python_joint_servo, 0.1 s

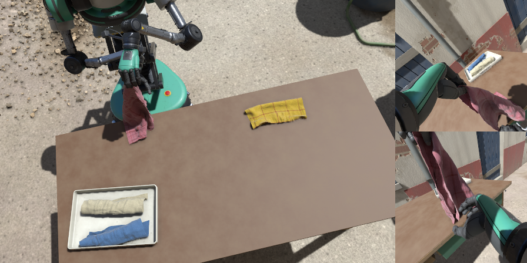R joints 36 10 -74 111 138 99 -45, 467 62 891, 76 37 -54, 53 -83 17, 40, tips 15 19 125, 21 75 125, 4 74 125, -13 75 121, -28 76 109. L joints 62 24 -37 122 25 -92 37, 536 36 1095, 39 -11 -91, -88 26 -41, 0, tips 15 -38 126, 20 -52 126, 4 -51 126, -13 -46 122, -27 -49 109. Torso joints 229. Base. Camera 1298 234 2154, -42 2 -91, 20 98 -7
right.servo_j([0.633, 0.177, -1.283, 1.939, 2.415, 1.728, -0.778])
right.gripper.move(0.040)
right.move_thumb(0.015, 0.019, 0.125)
right.move_index(0.021, 0.075, 0.125)
right.move_middle(0.004, 0.074, 0.125)
right.move_ring(-0.013, 0.075, 0.121)
right.move_little(-0.028, 0.076, 0.109)
left.servo_j([1.085, 0.416, -0.650, 2.128, 0.443, -1.600, 0.650])
left.gripper.move(0.000)
left.move_thumb(0.015, -0.038, 0.126)
left.move_index(0.020, -0.052, 0.126)
left.move_middle(0.004, -0.051, 0.126)
left.move_ring(-0.013, -0.046, 0.122)
left.move_little(-0.027, -0.049, 0.109)
torso.move(0.229)
base.move(0.000, 0.000, 0.000)

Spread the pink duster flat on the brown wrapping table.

right.servo_j([0.637, 0.167, -1.256, 1.894, 2.426, 1.685, -0.776])
right.gripper.move(0.041)
right.move_thumb(0.015, 0.020, 0.124)
right.move_little(-0.028, 0.077, 0.109)
left.move_thumb(0.016, -0.057, 0.119)
left.move_index(0.020, -0.041, 0.122)
left.move_middle(0.005, -0.046, 0.124)
